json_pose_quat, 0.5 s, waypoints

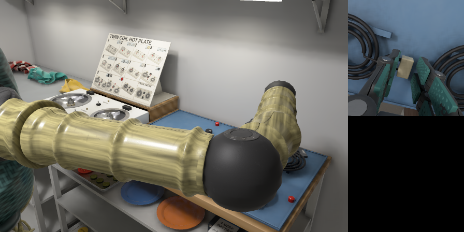R 656 -609 919, 0 0 -100, 100 0 0, 29. Base. Camera -146 -884 1444, 71 58 -41, 63 -77 0
{"arm": {"position": [0.656, -0.609, 0.919], "rotation": [0.000, -0.706, -0.708, 0.000], "gripper": 0.029}, "base": [0.000, 0.000, 0.000]}

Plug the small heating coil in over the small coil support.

{"arm": {"position": [0.655, -0.601, 0.939], "rotation": [0.000, -0.707, -0.708, 0.001], "gripper": 0.000}}
